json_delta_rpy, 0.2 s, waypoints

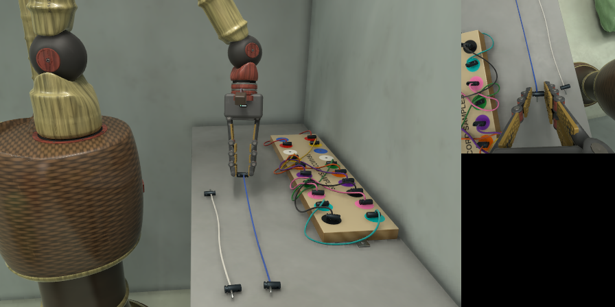R 415 -243 80, -12 -25 -96, -89 45 -1, 28. Base. Camera 55 -1056 475, 35 86 -37, 93 -37 0

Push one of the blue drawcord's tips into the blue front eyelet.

{"arm": {"position": {"x": 15.3, "y": 44.2, "z": 39.7}, "rotation": {"roll": 0.0, "pitch": 0.0, "yaw": -16.0}, "grip": 0.20}}
